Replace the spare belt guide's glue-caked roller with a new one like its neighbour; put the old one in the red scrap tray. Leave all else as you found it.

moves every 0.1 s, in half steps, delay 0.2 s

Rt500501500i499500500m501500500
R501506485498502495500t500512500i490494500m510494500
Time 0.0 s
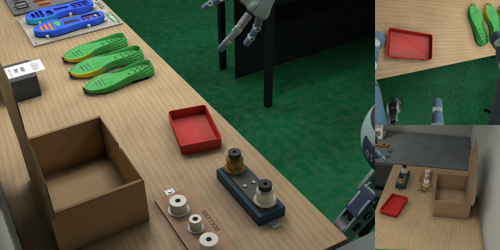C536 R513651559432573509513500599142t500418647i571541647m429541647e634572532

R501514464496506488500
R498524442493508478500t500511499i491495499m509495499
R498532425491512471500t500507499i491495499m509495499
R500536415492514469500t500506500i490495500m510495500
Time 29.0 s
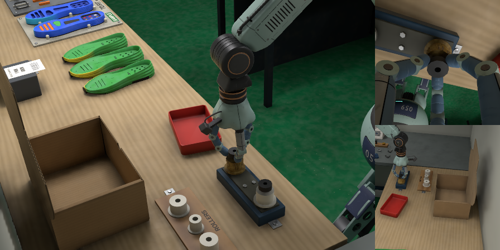C536 R514700499500600500455500589025t500480647i518511647m483510646e582588523

R500498500498392499500t500512495i487490493m514493493
R500498500498392499500
R501498498498392499500
R501498498500392500500
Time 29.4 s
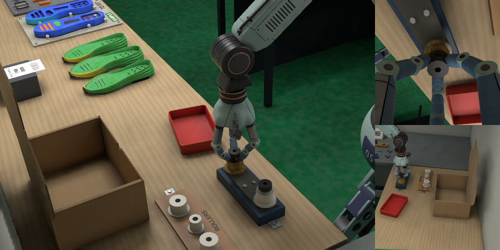C536 R514700499500600500404500528024t500480647i518511646m483510646e582588523

R501498498500392500500
R503498499498390499500
R503498499498392499500
R503498499500392500500
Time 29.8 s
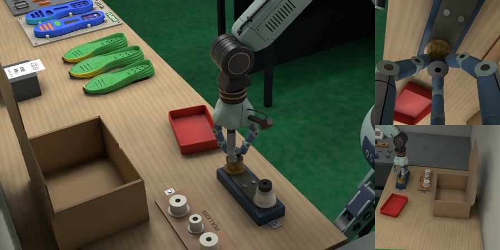C536 R514700499500600500414500449024t500480647i518511646m483510646e582588523

R503498499500392500500
R503498499500392500500
R503498499500392500500
R503498499499392497500
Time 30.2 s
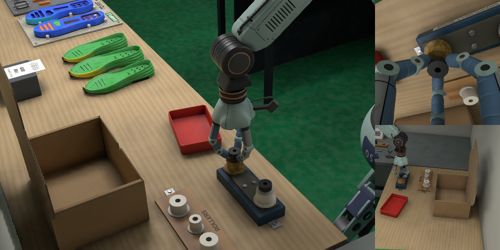C536 R514700499500600500469500405024t500480647i518511646m483510646e582588523

R502498501499392497500
R502498501500392500500
R504498501500392500500
R504498501500394500500
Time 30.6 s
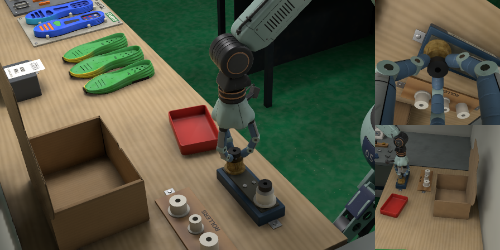C536 R514700498500600500558500418024t500480647i518510646m483510646e582588523

R502498501498392499500
R502498501498392499500
R502500501500400500500
R502500501500438500500
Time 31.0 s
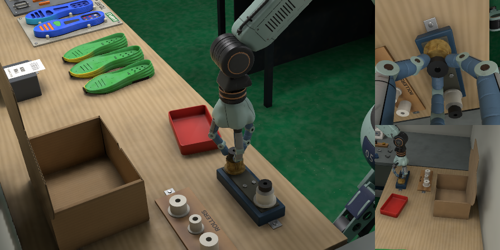C536 R514700498500600500599500486024t500480647i518510646m483510646e582588523

R502498501500478500500
hold
hold
Rt500506498i493495497m507496497
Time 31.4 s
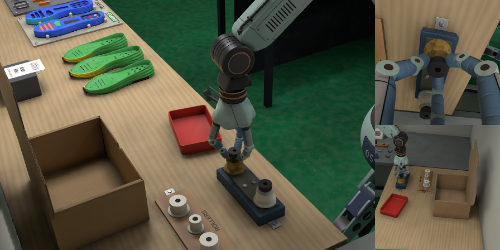C536 R514700498500600500599500514024t500480647i518510646m483510646e582588523

R502500501500504500500t500501500i499500500m501500500
R502500501500520500500t500498500i502501500m498501500
R501500503501542498500t500496500i503502500m496502500
R499500502501570498500i503502499
R500500500502596501500
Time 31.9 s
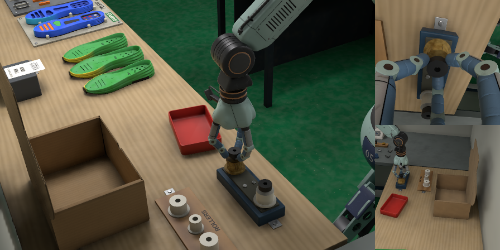C536 R514699498500600500600500507027t500478648i519510647m482511647e582588523

R500500500502606501500t500499499i501501500
R500498500500610500500m499501500
R500498500500610500500
R500500500502608501500
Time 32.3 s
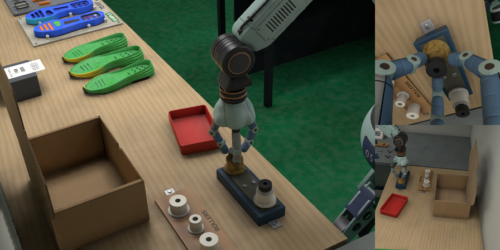C536 R514699499500600500577500436033t500475647i522512646m479512647e582588523

R501500498502608501500m499500500
R500500500500610500500
R500500500500610500500
R500500500500608500500
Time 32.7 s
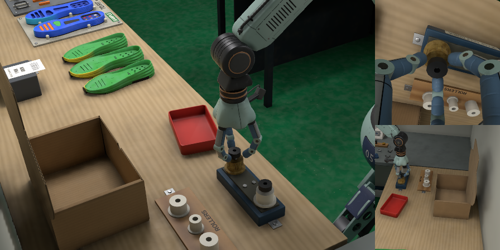C536 R514699498500600500505500400034t500475646i522513646m478513647e582588523

R500500500500608500500
R500500500502610501500
R500500500502610501500
R500500500500608500500
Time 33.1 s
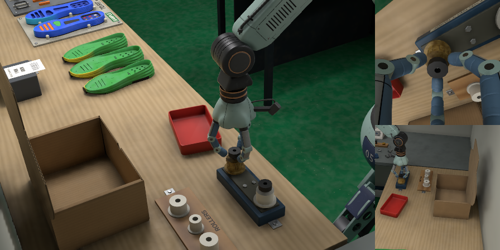C536 R514699499500600500438500421035t500475646i522513646m478513647e582588523

R500500500500610500500
R500500500500610500500
R500500500500608500500
R500500500500608500500
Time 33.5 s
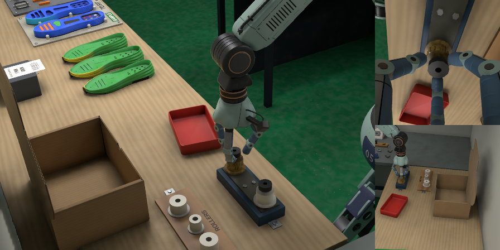C536 R514699499500600500400500493035t500475646i522513646m478513647e582588523

R500500500502610501500
R500500500502610501500
R500500500500608500500
R500500500500608500500
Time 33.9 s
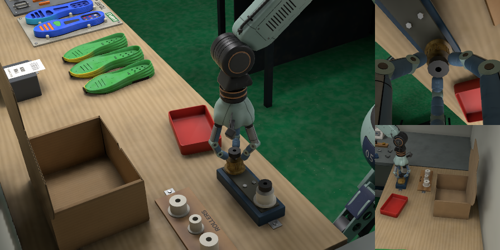C536 R514699499500600500428500569035t500475646i522513646m478513647e582588523

R500500500502610501500
R500500500502602501500
R500500500500564500500
hold
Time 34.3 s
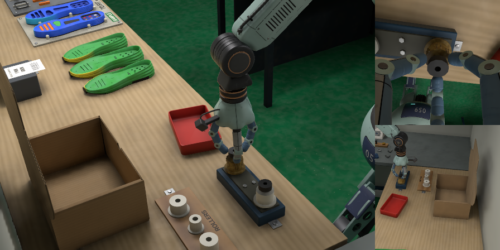C536 R514699499500600500502500600035t500475646i522513646m478513647e582588523

hold
hold
Rt500504500i496498500m504498500
hold
R500500500500498500500t500504500i496498500m504498500
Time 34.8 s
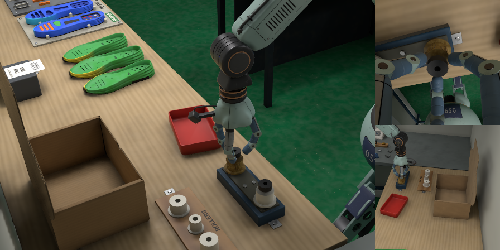C536 R514699499500600500529500596034t500475646i522513646m478513647e582588523

R500500500500496500500t500499500i500499500m504497500
R500500500500492500500t500499500m504497500
R500500500500486500500t500501500i499499500m501500500
R500500500500470500500t500506498i493496497m505497497
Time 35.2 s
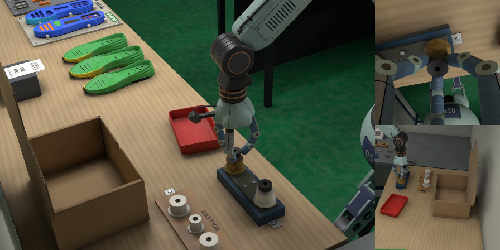C536 R514699499500600500527500596028t500477647i519511647m482510647e582588523

R500500500500450500500t500508498i491495496m508496496
R500500500500424500500t500506498m507497497
R500500500498404499500t500506497i492493496m508497496
R500500500498396499500t500507497i491492495m510496495
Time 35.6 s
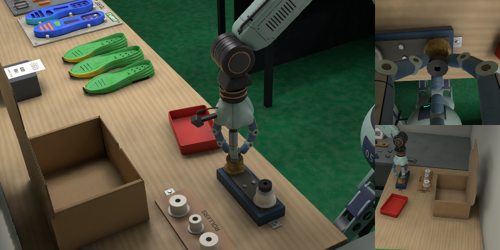C536 R514699499500600500497500600025t500479646i518512646m483509646e582588523

R501500498500394500500t500508497i490491495m511495495
R501500498500394500500t500509496i488490494m512494494
R501498498498394499500t500509496i487489493m513493493
R501498498498392499500
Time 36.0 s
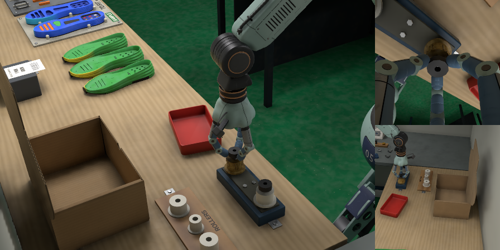C536 R514699499500600500434500575025t500480646i518512646m483509646e582588523

R501500498498392499500
R503500499500394500500m514494493
R503498499500394500500
R503498499500394500500
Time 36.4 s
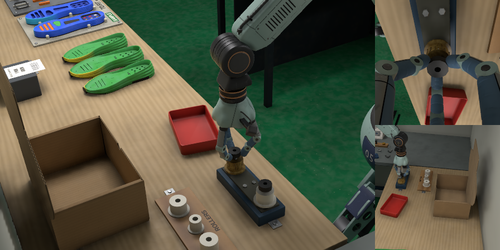C536 R514699499500600500400500494024t500480646i517512646m483509646e582588523

R503500499499392497500
R503500499499394497500
R502498501500394500500
R502498501500394500500
